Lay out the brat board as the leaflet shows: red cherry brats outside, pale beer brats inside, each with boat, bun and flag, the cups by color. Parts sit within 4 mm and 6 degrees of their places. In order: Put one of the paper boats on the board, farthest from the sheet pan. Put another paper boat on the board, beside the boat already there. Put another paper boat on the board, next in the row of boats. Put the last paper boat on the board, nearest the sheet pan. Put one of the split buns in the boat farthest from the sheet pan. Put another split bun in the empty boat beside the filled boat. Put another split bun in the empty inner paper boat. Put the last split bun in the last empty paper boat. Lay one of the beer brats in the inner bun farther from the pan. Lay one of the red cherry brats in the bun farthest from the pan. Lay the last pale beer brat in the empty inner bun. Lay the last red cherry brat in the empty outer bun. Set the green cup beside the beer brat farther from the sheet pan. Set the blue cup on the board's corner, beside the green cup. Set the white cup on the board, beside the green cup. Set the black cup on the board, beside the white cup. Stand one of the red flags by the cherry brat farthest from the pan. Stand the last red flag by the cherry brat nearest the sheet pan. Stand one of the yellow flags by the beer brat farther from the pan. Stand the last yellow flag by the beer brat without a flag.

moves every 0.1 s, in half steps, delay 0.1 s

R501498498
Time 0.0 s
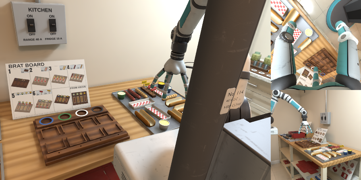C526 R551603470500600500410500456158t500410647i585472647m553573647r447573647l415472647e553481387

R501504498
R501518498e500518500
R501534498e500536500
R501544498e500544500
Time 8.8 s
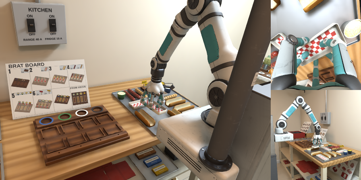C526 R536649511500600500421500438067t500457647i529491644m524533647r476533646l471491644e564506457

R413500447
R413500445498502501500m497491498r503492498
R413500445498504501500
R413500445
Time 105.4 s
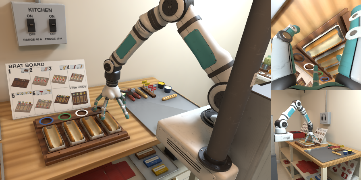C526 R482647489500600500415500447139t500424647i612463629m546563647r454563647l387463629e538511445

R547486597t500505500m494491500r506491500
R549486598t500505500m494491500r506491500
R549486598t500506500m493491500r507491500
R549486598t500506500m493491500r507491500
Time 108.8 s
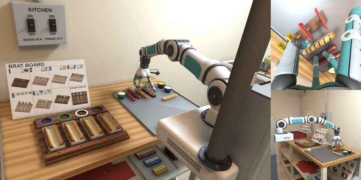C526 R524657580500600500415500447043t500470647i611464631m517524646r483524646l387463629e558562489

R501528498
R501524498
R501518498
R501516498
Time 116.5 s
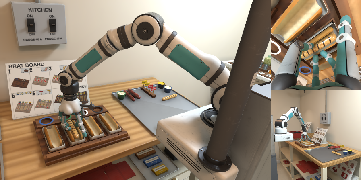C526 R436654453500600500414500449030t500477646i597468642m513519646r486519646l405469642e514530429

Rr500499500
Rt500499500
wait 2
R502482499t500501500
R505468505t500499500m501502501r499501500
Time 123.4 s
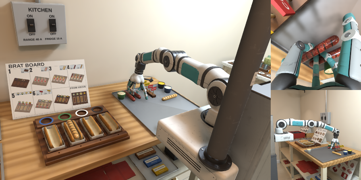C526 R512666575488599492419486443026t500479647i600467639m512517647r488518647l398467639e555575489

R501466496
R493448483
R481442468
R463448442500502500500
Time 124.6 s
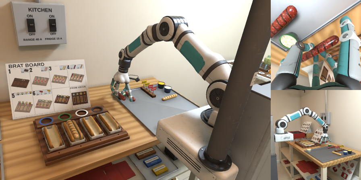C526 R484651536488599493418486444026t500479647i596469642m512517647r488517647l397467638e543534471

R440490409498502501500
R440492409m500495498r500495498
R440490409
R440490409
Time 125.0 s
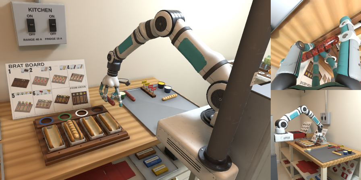C526 R468649513488599493418486445026t500479647i596469642m512517647r487517647l397467638e534527459

R440490409500502500500
R440492409
R439490411
R440490410498500501500
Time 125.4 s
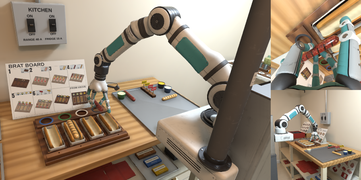C526 R456648496489599493417487446026t500479647i596469642m512517647r487517647l397467638e530525452

R440490409
R440492409498502501500
R440492409
R440490410
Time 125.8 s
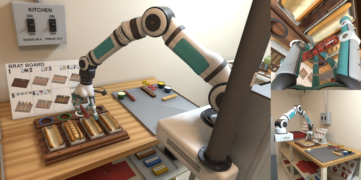C526 R442647476489599492416486447026t500479647i596469642m512517647r487517647l397467638e523525442

R440490409t500508496m501495499
R440490409501502502500
R440492410
R443496414
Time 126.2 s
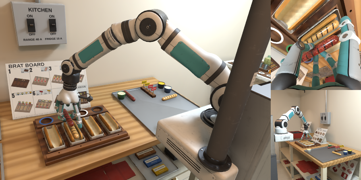C526 R428645456488599493416486448026t500479647i596469642m512517647r487517647l397467638e517527433

R450502422
R464508445
R481514470
R494510487
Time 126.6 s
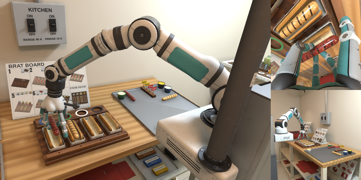C526 R418647441488599493416487447026t500479647i596469642m512517647r487517647l397467638e512532425

hold
hold
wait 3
R504496501
hold
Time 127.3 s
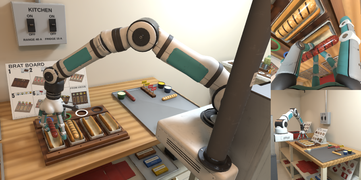C526 R417648440488599493416486447026t500479647i596469642m512517647r487517647l397467638e511534425

hold
hold
R502504501500502500500
R502512501
R502516499
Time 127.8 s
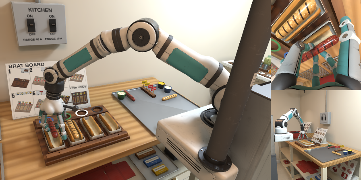C526 R417649441488599493416486448026t500479647i596469642m512517647r487517647l397467638e511534425

R502514499
R502512499500502500500
R502508499t500506497m500496498r500497499
R502504499t500502499m500499500r500499500
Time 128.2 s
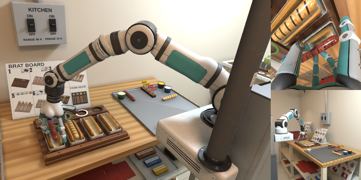C526 R417653441488599493415486449026t500479647i596469642m512517647r487517647l397467638e509537425

Rt500499500m500501500r499500500
Rm501501500r499500500
Rt500499500r499501500
Rm502501500
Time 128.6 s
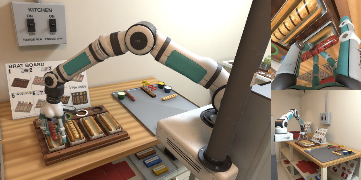C526 R417653441488599493415486449029t500477648i596469642m512518647r487518647l397467638e509537425

Rt500497500m502502500r498503500
Rt500496500i505498497m502503500l497499498
Rt500496500r499501500
Rt500496500
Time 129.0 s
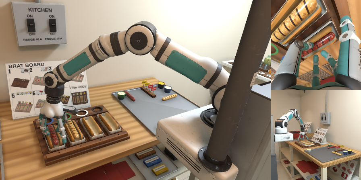C526 R417653441488599493415486449034t500475647i598468641m515520647r485521647l395466636e509537425

Rm501501500
hold
Rt500501500i505499496l496499497
Ri508498493
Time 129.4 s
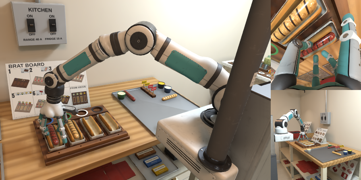C526 R417653441488599493415486449037t500472647i600467639m515521647r485520647l395466636e509537425

Ri509497492m500499500l494498494
R504494499t500501500i508497494
R504482499l496498496
R505470503t500499500i503499498m500501500r499501500
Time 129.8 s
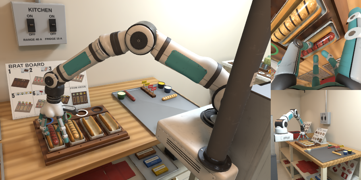C526 R417653441488599493415486449035t500474647i611464631m516521647r485520647l390465631e509537425

R521464515500502500500t500496500i501500499m502503500r498504500
R542464532499508498500
R564474551499514498500
R575488563499518498500i503499497
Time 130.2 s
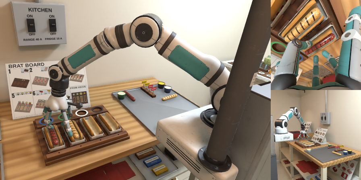C526 R425646447488599493412487454042t500470647i610464632m517523647r483524647l388463629e515528428

R582498567497522497500i503499497
R582500567499522496500i504499496
R582500567499522496500
R584502566499522496500
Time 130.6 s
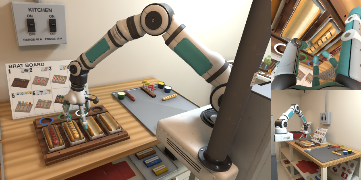C526 R441646460489599494406488467043t500470647i611464631m517524647r483524647l388463629e521522433

R584502566499522496500
R582500567499520496500i502499498
R582502567501520496500
R582502567501522496500i503499497
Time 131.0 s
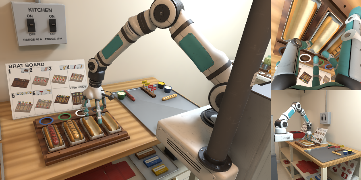C526 R459647475491599494402490483043t500470647i611464631m517524647r483524647l388463629e529516439

R582502567499522496500
R582500567499522496500
R582502567501522496500
R582502567501522496500
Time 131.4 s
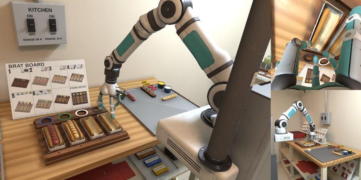C526 R477647490492600495400492500043t500470647i611464631m517524647r483524647l388463629e537514446

R582500567501522498500
R582500567501522498500
R582502567499522498500
R582502567499520496500
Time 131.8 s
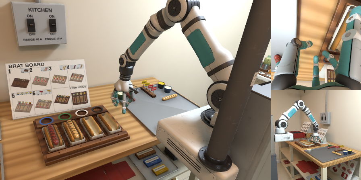C526 R494648505493600496402494517043t500470647i611464631m517524647r483524647l388463629e545512453

R582502567501520496500
R582502567501522498500
R582502565501522498500
R582502567501522496500
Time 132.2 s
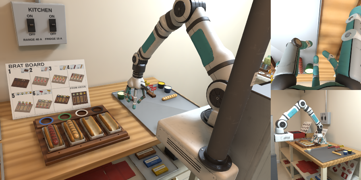C526 R512649520495600497406496533043t500470647i611464631m517524647r483524647l388463629e553514460

R582502567501522496500
R582502567501522498500
R582500567501522498500
R582502565501522498500
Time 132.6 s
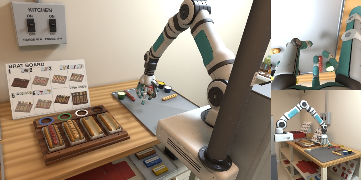C526 R530650535496600498412498548043t500470647i611464631m517524647r483524647l388463629e560516467

R582502565501522498500
R582502567501522498500
R582502567501522498500
R582502565501520498500
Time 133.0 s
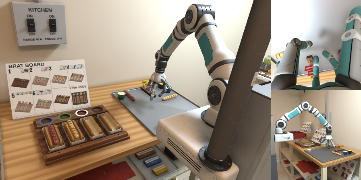C526 R548650550497600499422499562043t500470647i611464631m517524647r483524647l388463629e568521475

R580502565501520498500
R580504565501522498500
R575508563503522497500
R567512554503518497500
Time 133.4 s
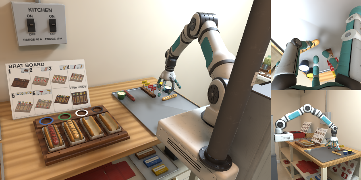C526 R566652565499600499433500574043t500470647i611464631m517524647r483524647l388463629e577529482

R547516535501512498500
R526516518
R510508506
R502502501
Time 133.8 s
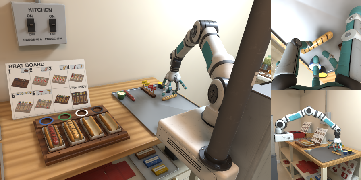C526 R575655572500600500439500579043t500470647i611464631m517524647r483524647l388463629e581537486

hold
hold
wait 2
R499498496
R496498495
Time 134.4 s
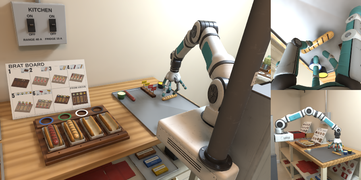C526 R575656573500600500439500579043t500470647i611464631m517524647r483524647l388463629e581538487

hold
hold
hold
R501510498500502500500
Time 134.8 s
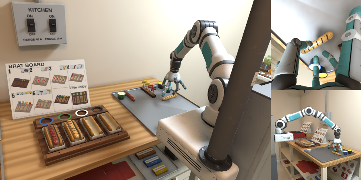C526 R574656572500600500439500579043t500470647i611464631m517524647r483524647l388463629e581537487

R501524498
R501534498
R502536499
R501532498
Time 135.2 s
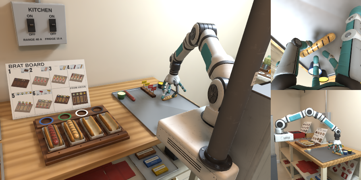C526 R574662572500600500439500579043t500470647i611464631m517524647r483524647l388463629e581540488

R499524498
R499512498
hold
hold
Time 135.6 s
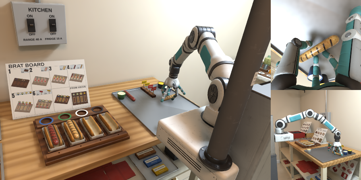C526 R574666572500600500439500579043t500470647i611464631m517524647r483524647l388463629e581544489

Rt500503500i502499498m498497500r501497500
Rt500506500m496495500r503495500
Rt500509500m494492500r505492500
Rt500510499m493491499r507491499
Rt500511499m496494499r507491499
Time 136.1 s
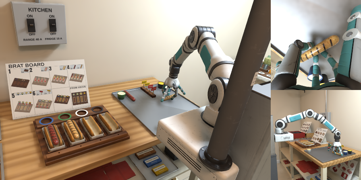C526 R574666572500600500439500579030t500477647i613463629m513518648r486519647l388463629e581544489

Rt500503499m498497499r501498499
Rt500505497i498501502m497495497r501496497l503501502
Rt500506495i495502505m497494496l506502505
Rt500506496i493502506r502496497l506502505
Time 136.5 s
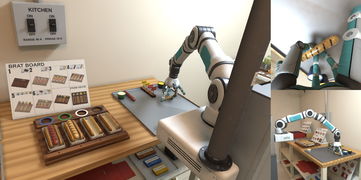C526 R574666572500600500439500579026t500478648i612463630m512517648r488517647l390464631e581544489

Ri493502506m498496498l506502505
Rl506502505
Ri496502503r501497499l506502504
Ri498501502m499495498l506502504
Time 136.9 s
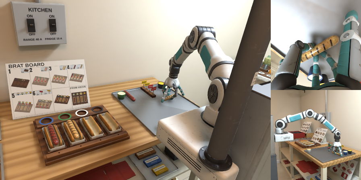C526 R574666572500600500439500579026t500479647i604466637m512517647r488517646l398467637e581544489

R499496498i498501501l506502504
R499484498i497501502r501496498l505502503
R498468494
R485458483500496500500i496501502
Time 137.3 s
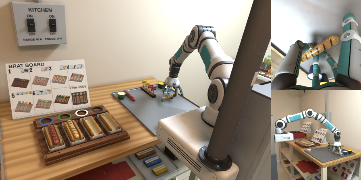C526 R574663572500600500439500579026t500479647i601467639m512517647r488517646l404469641e581542488

R468458467500492500500
R445466451500482500500i497501502
R431476436500474500500i497501502
R422484428500472500500
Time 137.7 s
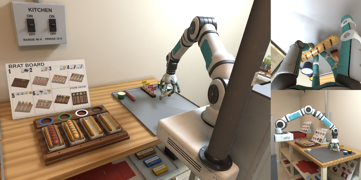C526 R563656562500600500430500571026t500479647i597468641m512517647r488517646l405469642e576531482

R422488426500472500500
R422490426498472501500
R422488426498470501500
R422490428500470500500
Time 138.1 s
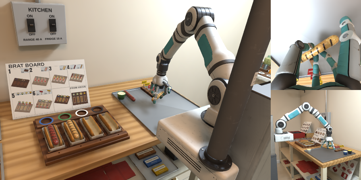C526 R548655548500600500418500557026t500479647i596469642m512517647r488517646l405469642e569524477

R424490427500472500500
R424490427499472502500r500496499
R424490427499472502500
R422490428498472501500
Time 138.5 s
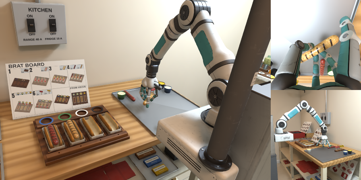C526 R528653530500600501406500534026t500479647i596469642m512517647r488517647l405469642e559516466

R422490428500470500500
R424490427500470500500
R424490427498472501500
R424490427498472501500
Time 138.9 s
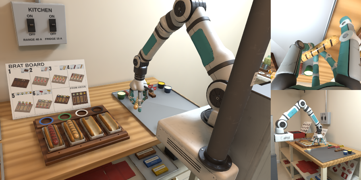C526 R511651514501600500401500513026t500479647i596469642m512517647r488517647l405469642e551513458

R425488429499472502500
R425490429499472502500m499494497
R424490427500472500500
R424490427500472500500
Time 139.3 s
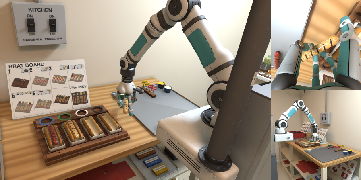C526 R496649501500600500400500494026t500478647i596469642m512516647r488517647l405469642e545512452

R425490429499470502500
R425490429499470502500
R425488429500472500500
R424490427500472500500
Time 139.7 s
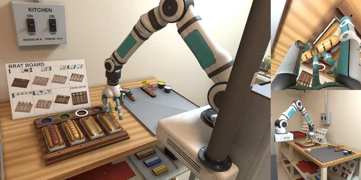C526 R478648485500600500404500472025t500478647i596469642m512516647r488517647l405469642e537512444

R425492429499472502500
R430496434499474502500
R438500440498476501500
R457508458500484500500m500495498r499496498
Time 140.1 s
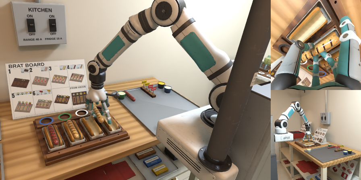C526 R462647470500600500412500452025t500478647i596469642m512516647r488517647l405469642e530514437

R477512475501492502500
R493508489
R499500498
hold
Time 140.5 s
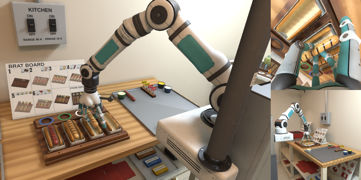C526 R457649465500600500415500447026t500478647i596469642m512516647r487516646l405469642e526517434

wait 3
R504498501
hold
R504496501
hold
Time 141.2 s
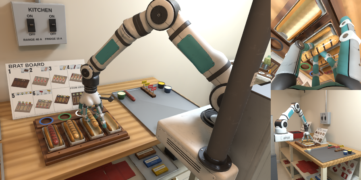C526 R457649465500600500415500447026t500478647i596469642m512516647r487516646l405469642e526517434

hold
R501510498
R501522498
R501522498
R502516499t500505498m500496499r500498500
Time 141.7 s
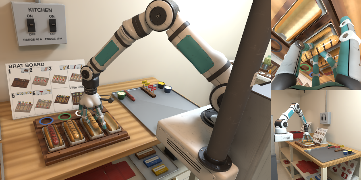C526 R457652465500600500415500448026t500478647i596469642m512516647r487516646l405469642e525519435

R504508499500500500500t500502499m500499500r500499500
Rt500499500m500501500r499500500
Rr499500500
Rt500499500m501501500r499501500
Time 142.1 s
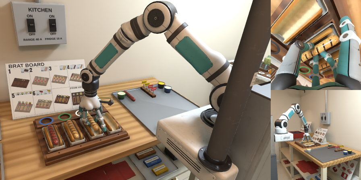C526 R457654465500600500415500448027t500477647i596469642m512517647r487517647l405469642e524520435

R502498499t500499500m502501500
Rt500497500m503502500r498502500
hold
hold
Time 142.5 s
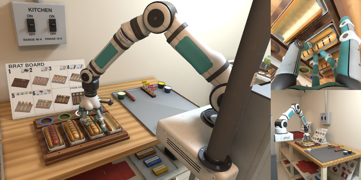C526 R457654465500600500415500448031t500475647i596469642m514518647r486518647l405469642e524520435

hold
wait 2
R502484499t500501500m499500500r501499500
R505470503t500499500m501501500r500501500
R515462523i507498495m502503500r499502500l493498496
